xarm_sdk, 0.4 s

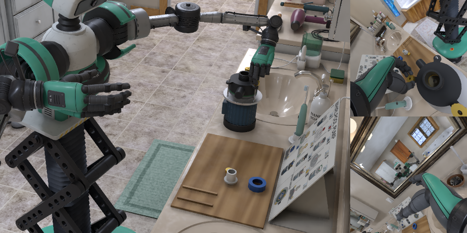R 426 -333 585, 31 95 -4, 95 -31 6, 96, tips 15 -12 123, 21 106 124, 4 106 125, -13 107 122, -28 104 102. L 460 539 232, 3 -1 -100, -4 100 -1, 16, tips 16 -30 124, 23 -60 124, 6 -63 124, -10 -42 56, -22 -42 51. Base. Camera 1015 -1106 1077, -41 75 -51, 87 50 4
right.set_servo_cartesian([426.4, -332.6, 585.2, 124.3, -85.6, 127.8])
right.set_gripper_position(850)
right.move_thumb(14.9, -12.0, 123.1)
right.move_index(21.1, 105.6, 124.2)
right.move_middle(3.9, 106.3, 125.3)
right.move_ring(-12.5, 106.7, 121.6)
right.move_little(-28.1, 104.4, 102.2)
left.set_servo_cartesian([460.4, 539.2, 231.7, -179.6, 1.5, -178.0])
left.set_gripper_position(145)
left.move_thumb(16.1, -30.1, 124.3)
left.move_index(23.5, -60.4, 124.4)
left.move_middle(6.1, -62.6, 124.4)
left.move_ring(-10.4, -42.5, 56.0)
left.move_little(-22.0, -41.9, 51.0)
base.move(0.0, 0.0, 0.0)

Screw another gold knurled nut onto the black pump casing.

right.set_servo_cartesian([425.8, -333.8, 584.9, 123.6, -85.6, 128.4])
left.set_servo_cartesian([460.4, 541.1, 230.8, -180.6, -0.2, -173.9])
left.set_gripper_position(181)
left.move_thumb(16.3, -27.4, 124.5)
left.move_index(23.8, -63.4, 124.9)
left.move_middle(6.1, -64.6, 125.0)
left.move_ring(-10.6, -42.6, 56.0)
left.move_little(-21.6, -41.9, 51.0)
